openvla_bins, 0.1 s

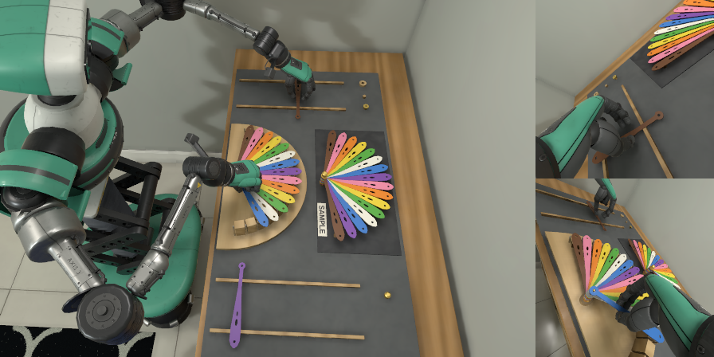R -63 21 1027, -1 51 86, 86 -43 27, 7, tips 15 34 125, 24 55 126, 6 56 126, -10 41 61, -21 40 55. L 100 -271 1248, 2 53 85, -100 -6 5, 20, tips 15 -29 125, 23 -64 125, 7 -65 126, -10 -41 66, -22 -39 59. Base. Camera 1768, -1 -53 -85

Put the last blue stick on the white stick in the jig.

128 128 128 128 128 128 0 127 125 129 129 129 128 128 129 129 128 128 128 128 128 128 128 128 128 128 128 128 53 128 128 128 128 128 128 128 128 128 128 128 128 128 128 128 128 128 128
